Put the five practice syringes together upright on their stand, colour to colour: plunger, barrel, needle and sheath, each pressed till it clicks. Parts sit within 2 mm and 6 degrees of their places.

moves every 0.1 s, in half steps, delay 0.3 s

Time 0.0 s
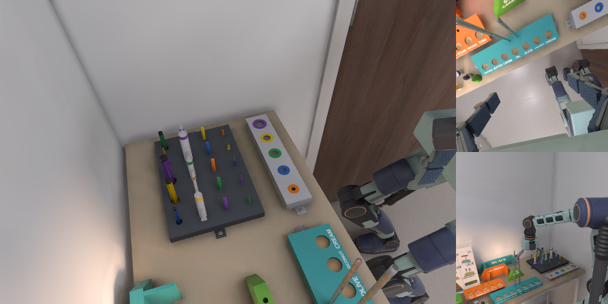C548 R571599297500600500490500600138e628514363

hold
R500496500
R500486500e500486500
R500474500e500472500
R500462500e500462500
R500452500e502458500
R500450500e502458500
R500456500e500460500
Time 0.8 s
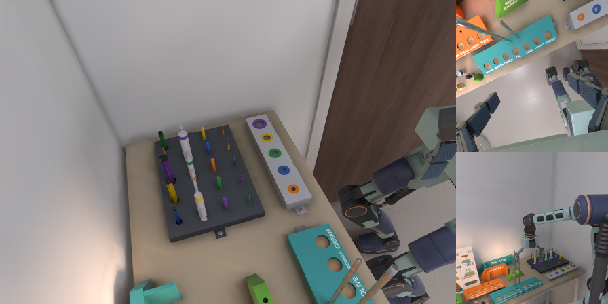C548 R571594297500600500490500600138e628509363

R500460500e498460500
R500460500e498458500
R500458500e500458500
R500460500e500458500
R500458500e500458500
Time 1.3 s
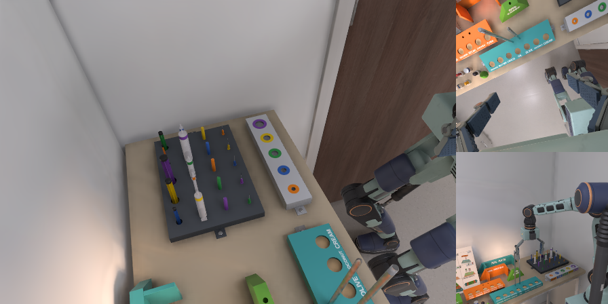C548 R571580297500600500490500600138e628497363

R500458500e500458500
R500458500e500458500
R500460500e500458500
R500460500e500458500
R500464500e498458500
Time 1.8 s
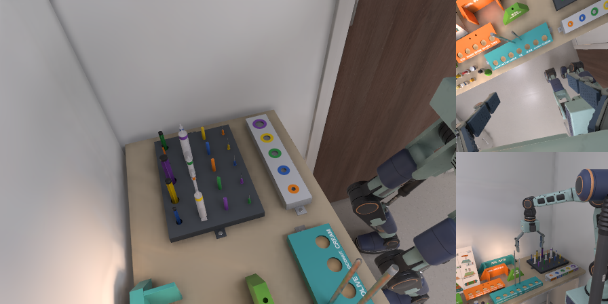C548 R571570297500600500490500600138e628486363

R500476500e498462498
R500490500
hold
R500498500
hold
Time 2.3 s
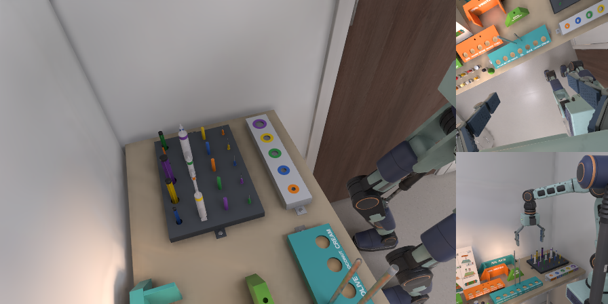C548 R571562297500600500490500600138e628476363

hold
hold
B507498500
B521494500
B535490499
B543488499
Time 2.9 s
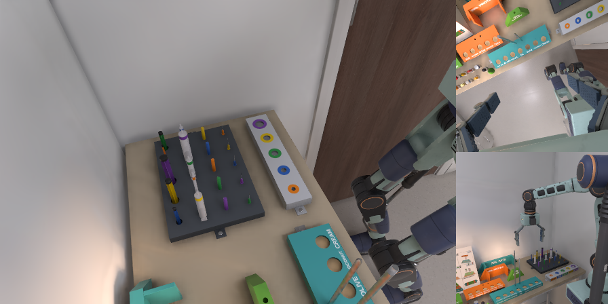C548 R571562297499600500490500600138e627477363

B541489499
B531492500
B515496500
hold
hold
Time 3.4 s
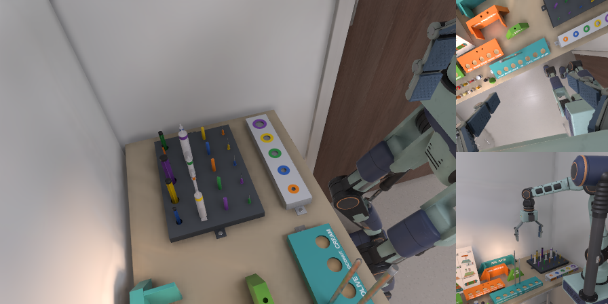C548 R550562301500600500491500600138e606477367

hold
hold
hold
hold
R486512504500500500460
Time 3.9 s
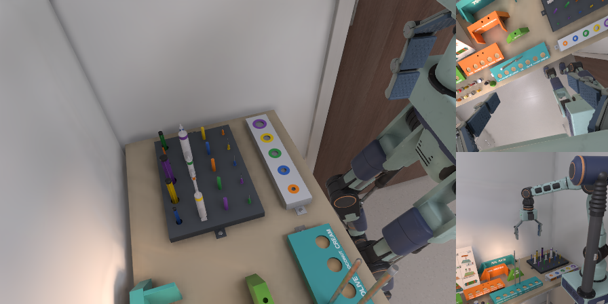C548 R550562301500600500490500600138e606477367

R470526511500498500460
R448542519500496500460
R432552525500496500460
R423558529500496500460
R419558531500496500460
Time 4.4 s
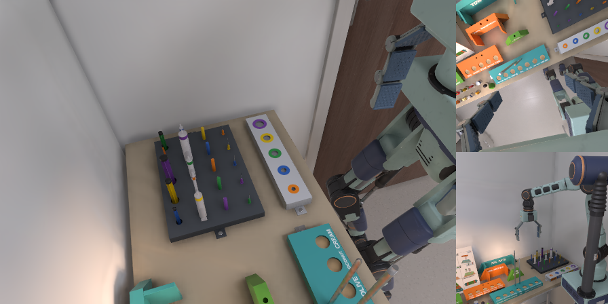C548 R541569304500600500489500599112e602477366

R419560529500494502460
R419560529500494502460
R421560529500494502466
R421560529
R421560529500496502500
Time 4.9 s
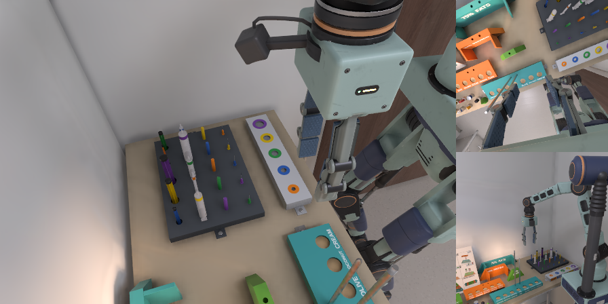C548 R519585312500600500484500599040e586482362

R421560529498494502500
R421562529498494500500
R421562529500496500500
R422564527500496502500
R422562527500494502500
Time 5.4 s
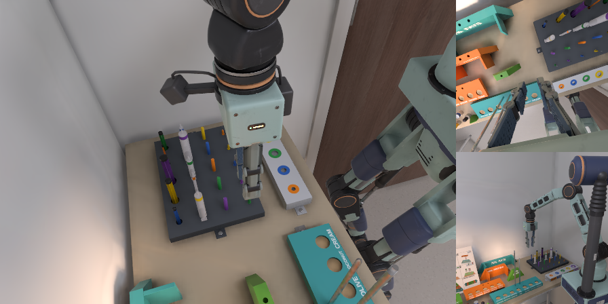C548 R497602320501600500479500598027e567493360

R423562529500494502500
R424566527500496502500
R428566525500496502500
R432564523
R446558519500496502500
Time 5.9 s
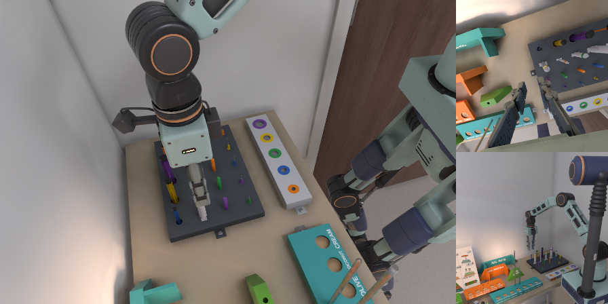C548 R478618328501600500475500597027e549510360

R460548515
R476534506
R488522502
R496510500
hold
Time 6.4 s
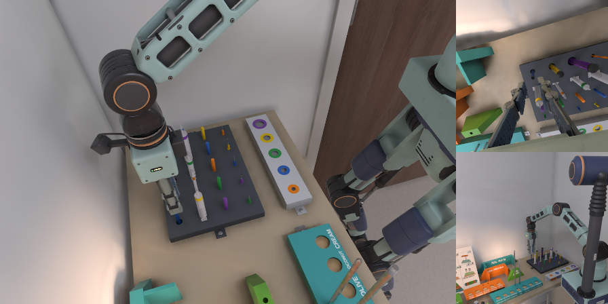C548 R465633333501600500473500596027e539525360

hold
hold
R500514500498500502500
R498528500
R498536502
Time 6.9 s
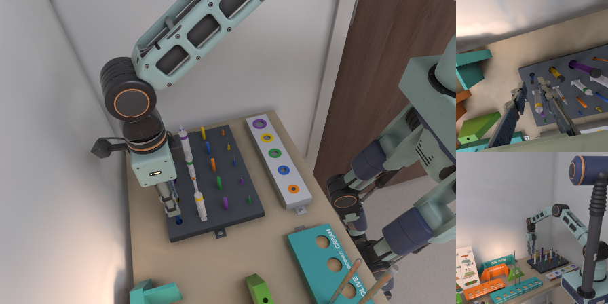C548 R465634333500600500473500596027e539526360

R500534500500500500492
R500524500
R500512500
hold
hold
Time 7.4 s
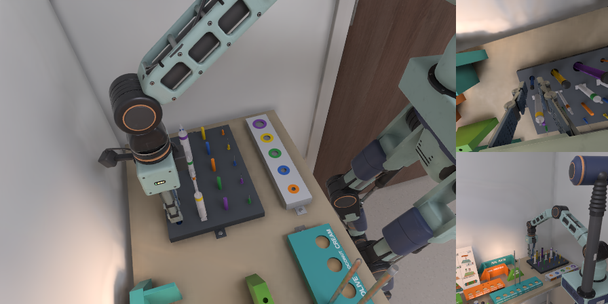C548 R464642333500600500473500596019e537530360

hold
R500500500500500500481
hold
hold
hold
hold
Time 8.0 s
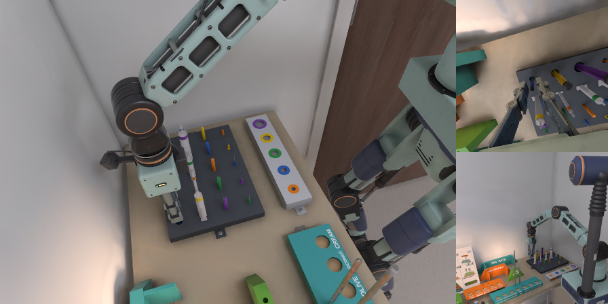C548 R464642333499600500473500596008e537530360

hold
hold
hold
R500480500
R500458500
R500430500
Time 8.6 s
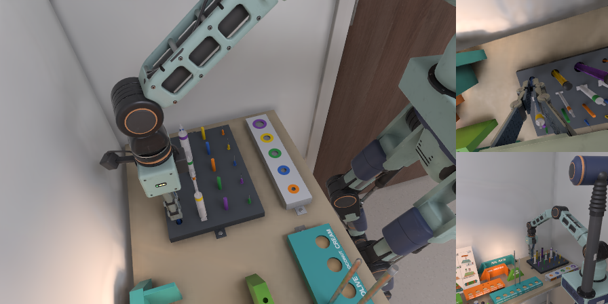C548 R464642333499600500473500596006e537530360

R500412500
R508402504
R522408512502502500500
R548428525502506500500
R573454539500510498500
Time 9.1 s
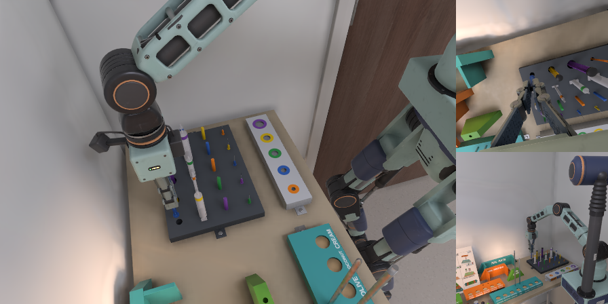C548 R465626333499600499473500596006e542520362

R587482548500512498500
R591500550500512498500
R593512550500512498500
R591518550500512498500
R591526548500512498500
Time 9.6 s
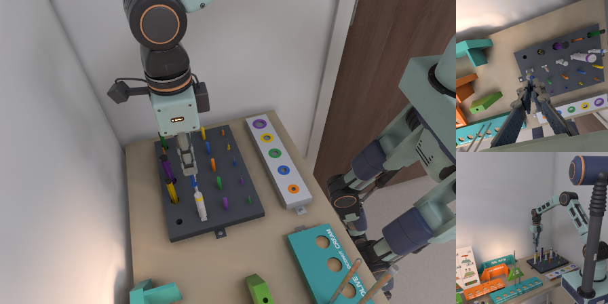C548 R484613343498600500481500598006e558499368

R591532546500510498500
R587538546502510498500
R585540546502512498500
R581544543500510498500
R575548539500508498500
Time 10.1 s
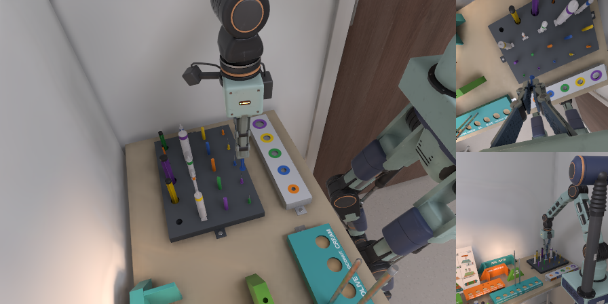C548 R507619355498600499491500600006e571489373

R557548531500508500500
R540546521500506500500
R522534512
R508524504
R502512500
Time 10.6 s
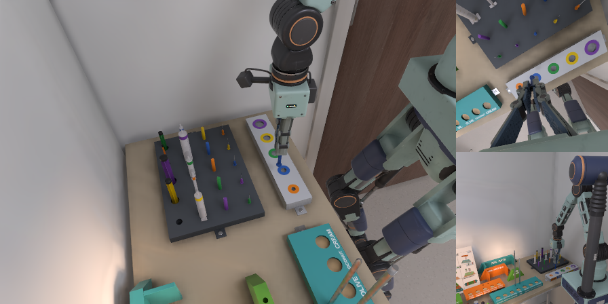C548 R526632365498600500500500600006e572488375

hold
hold
R498504500
R496508500500498500500
R496508500500484500500
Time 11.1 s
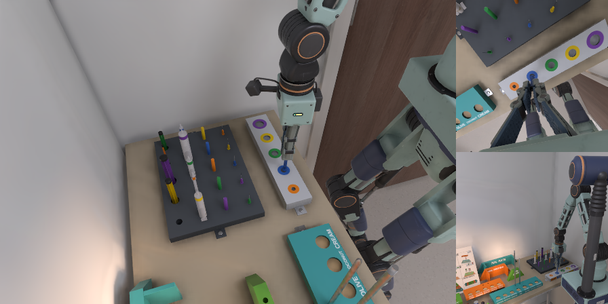C548 R528636366499600500500500600006e570489375

R500506500500470500500
R502504500500466500500e494504518
R502504502500466500500
R500504502500478498500
hold
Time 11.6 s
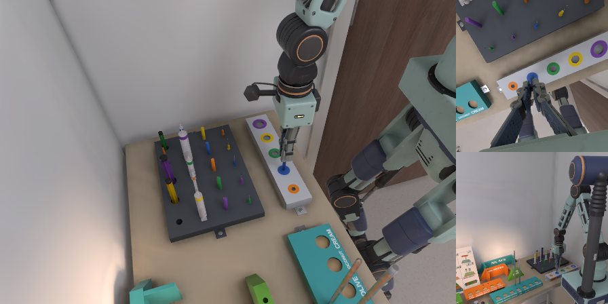C548 R527638366498600500479500598006e568490377

R500502500
hold
hold
hold
R500508500
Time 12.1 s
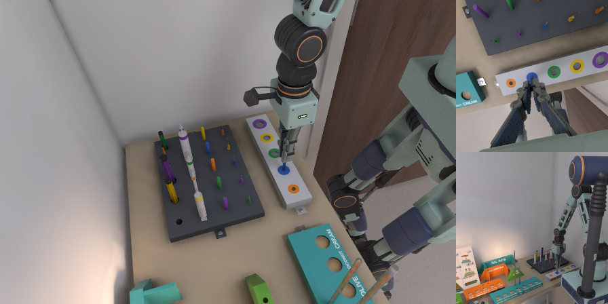C548 R527638366499600500473500596006e567491378

R502516500
R502518500
R502520500
hold
hold
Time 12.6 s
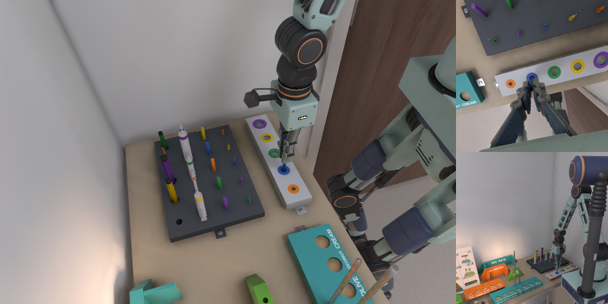C548 R527639366499600500473500596006e566491378

R502510500
R500502500500500500511
hold
R500500500
hold
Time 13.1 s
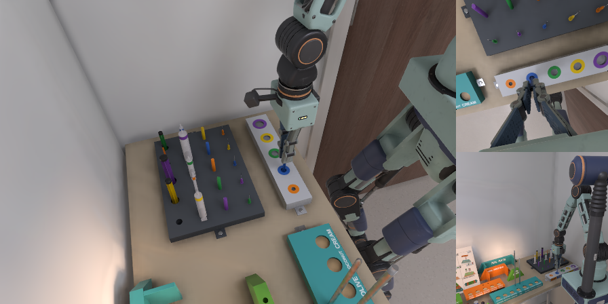C548 R527639366499600500473500596008e567491378

hold
hold
R500482500500500500510
R500462500
R498448500
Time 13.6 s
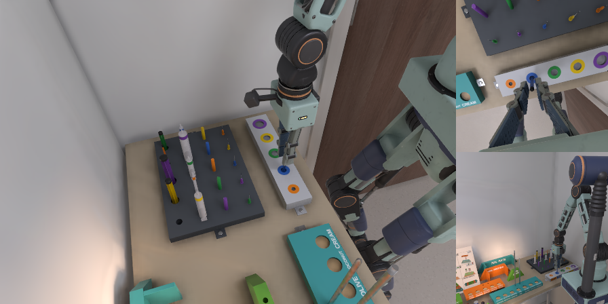C548 R527639366499600500473500596018e567491378

R490446502
R460452511
R430462521
R410470526
R403476530
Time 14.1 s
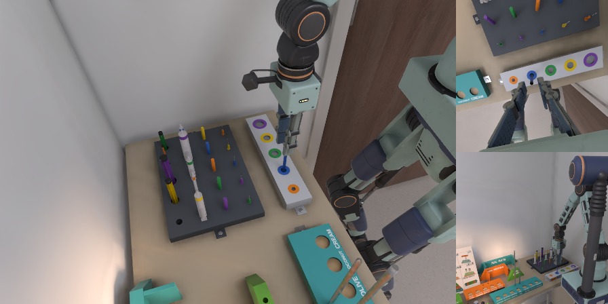C548 R524626367499600500473500596028e575486380

R399480530
R397484532
R397488532
R399492530
R397496530
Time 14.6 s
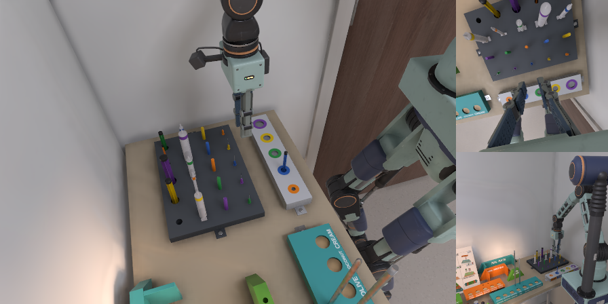C548 R497620376500600500473500596028e564493384

R397500532
R397508532
R397516530
R400528528
R408538526
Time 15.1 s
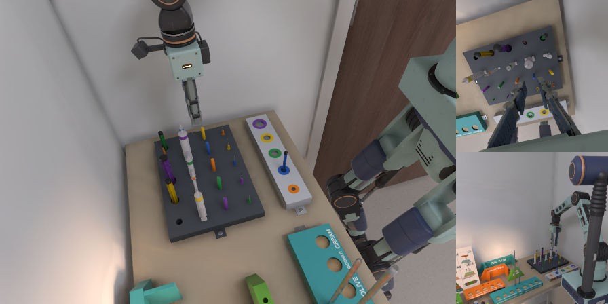C548 R467619385500600500473501596028e548510388

R432546519
R456550511
R478540504
R490526500
R496510500
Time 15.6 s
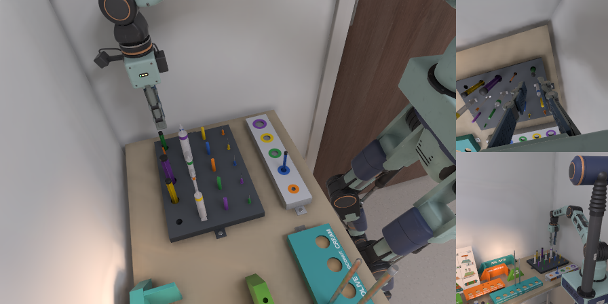C548 R449630391500600500473500596028e534536389

hold
hold
R500514500
R500530502
R500538502
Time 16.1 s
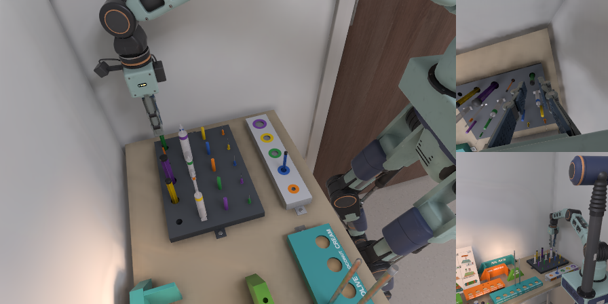C548 R448633391499600500473500596028e533538388

R500536500500500500496
R500524500
R500514500
hold
hold
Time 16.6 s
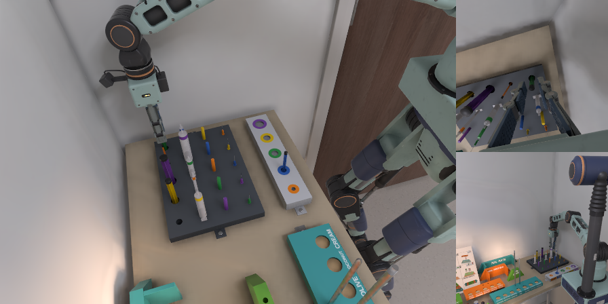C548 R448641391499600500473500596024e532543389

R500500500500500500476
hold
hold
hold
hold
